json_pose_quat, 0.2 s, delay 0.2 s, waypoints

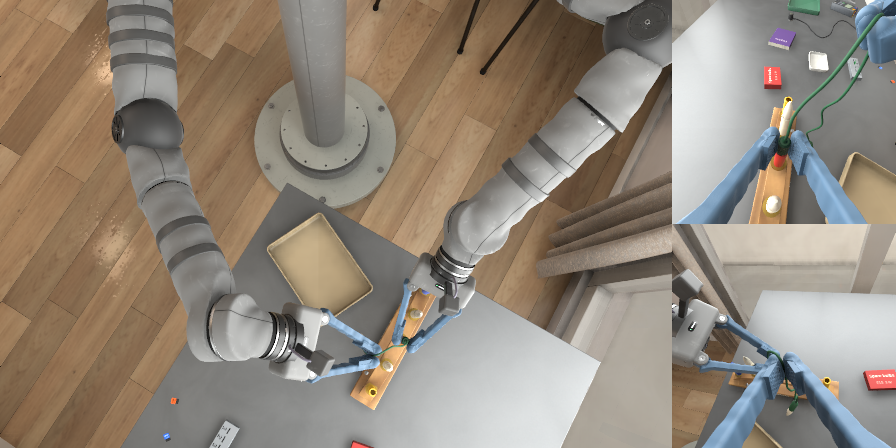R 745 71 1029, 21 76 -62, 96 -26 0, 1. L 728 143 923, 68 -40 -61, -52 -85 -2, 12. Camera 695 31 1826, -20 0 -98, 5 100 -1
{"right": {"position": [0.745, 0.071, 1.029], "rotation": [0.266, -0.714, -0.546, -0.349], "gripper": 0.001}, "left": {"position": [0.728, 0.143, 0.923], "rotation": [0.112, 0.864, -0.246, 0.425], "gripper": 0.012}}

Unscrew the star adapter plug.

{"right": {"position": [0.745, 0.071, 1.028], "rotation": [0.264, -0.715, -0.546, -0.348], "gripper": 0.000}, "left": {"position": [0.728, 0.141, 0.923], "rotation": [0.011, 0.899, -0.022, 0.437], "gripper": 0.000}}
